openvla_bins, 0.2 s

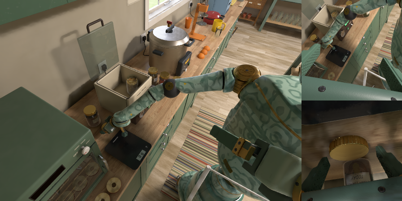R -266 155 985, -58 30 76, -45 66 -60, 85. L 175 83 312, -17 -17 97, 88 41 22, 110. Camera 866, 3 -68 -74

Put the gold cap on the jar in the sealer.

125 130 133 128 128 128 198 128 128 128 128 128 128 255
